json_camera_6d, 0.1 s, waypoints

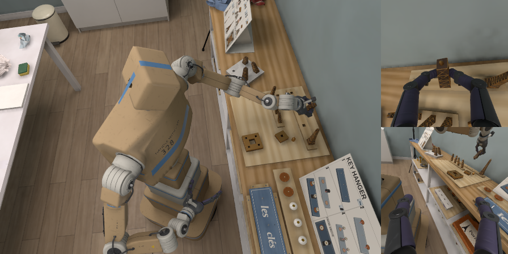R 70 282 1291, 51 -56 65, 85 25 -46, 126, tips 0 -74 146, 0 74 147. L 607 -100 1400, 75 4 66, 18 95 -26, 16, tips 0 15 145, 0 -18 146. Base. Camera 1381, -9 -50 -86
{"right": {"position": [0.070, 0.282, 1.291], "rotation": [-0.094, -0.793, -0.602, 0.853, 0.247, -0.459], "gripper": 0.126, "thumb": [0.000, -0.074, 0.146], "index": [0.000, 0.074, 0.147]}, "left": {"position": [0.607, -0.100, 1.400], "rotation": [0.638, -0.320, -0.700, 0.184, 0.947, -0.265], "gripper": 0.016, "thumb": [0.000, 0.015, 0.145], "index": [0.000, -0.018, 0.146]}, "base": [0.000, 0.000, 0.000]}

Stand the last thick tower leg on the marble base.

{"right": {"position": [0.070, 0.282, 1.291], "rotation": [-0.095, -0.794, -0.601, 0.853, 0.247, -0.460], "gripper": 0.126, "thumb": [0.000, -0.074, 0.146], "index": [0.000, 0.074, 0.147]}, "left": {"position": [0.563, -0.208, 1.456], "rotation": [0.644, -0.403, -0.650, 0.313, 0.915, -0.256], "gripper": 0.003, "thumb": [0.000, -0.009, 0.132], "index": [0.000, 0.018, 0.126]}, "base": [0.000, 0.000, 0.000]}
